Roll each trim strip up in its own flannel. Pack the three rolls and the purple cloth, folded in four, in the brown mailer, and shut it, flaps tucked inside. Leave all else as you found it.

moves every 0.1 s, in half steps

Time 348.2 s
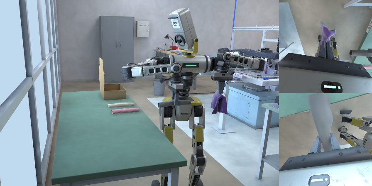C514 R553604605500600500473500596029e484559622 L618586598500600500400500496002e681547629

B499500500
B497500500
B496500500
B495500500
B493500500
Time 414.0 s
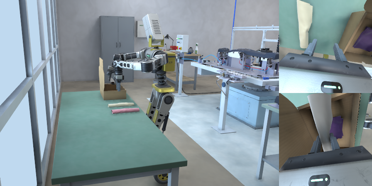C514 R435611801476597493594525525029e450566878 L458617738500600500475500597056e513560694

R478522461499500509500 L517530433
R478532465499500509500 L518534435
R476542468499500509500 L516536435
R477544470496500508500 L514536436
R480538477496500508500 L514532449
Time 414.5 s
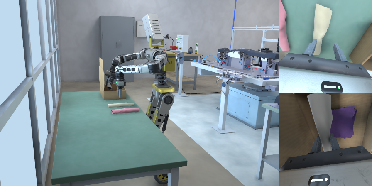C514 R429621792469595491591532524029e450570869 L462627720500600500474500597056e525562689

R484528484 L511524464
R493514492 L504512482
hold
R500500500 L500500500
hold
R500502500
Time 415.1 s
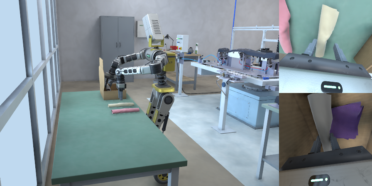C514 R428624791467594491591534524029e451572868 L463629717500600500475500597056e528562689

R499508498 L499506498
R499516496 L501512496
R497526492 L502520495
R497532492501500502500 L504524494
R497532492 L502526495
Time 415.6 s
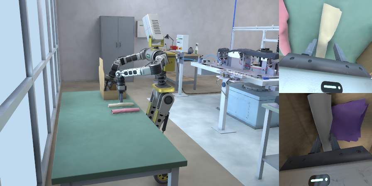C514 R427630789467594491591534524029e451574866 L463634716500600500475500597056e528563689

R500528494 L501524497501498502500
R501526496 L502522499
R501524497 L502522499500500500500e496500501
R502520499 L502522499
R502518499 L500518500
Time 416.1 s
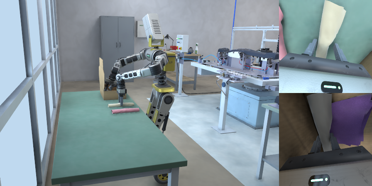C514 R427637788467594491591534524029e453577865 L464640716500600500474500597056e528564689

R504512499 L500516500
R504508499 L500510500
L500506500
hold
hold
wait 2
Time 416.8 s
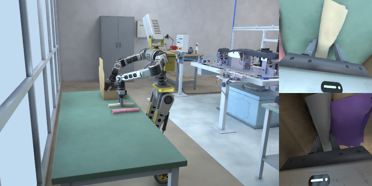C514 R428638788467594491591535524029e453578864 L464642716500600500474500597056e528565689

R501500502500500500515 L500498500500500500493
hold
L500500500500500500493
hold
L500500500500500500493
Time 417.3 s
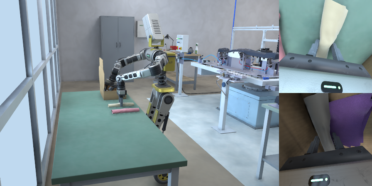C514 R428638788467594491591535524044e453578865 L464642716500600500474500597042e528565689

L500500500
L500500500500500500493
hold
L500500500500500500493
hold
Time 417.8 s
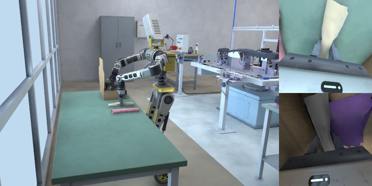C514 R428638788467594491591535524044e453578865 L464642716500600500474500597029e528565689

L500500500500500500493
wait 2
R503490501 L500486500
R507478502 L500472500
R511462502 L500458500
R516452503 L500448500500502500500
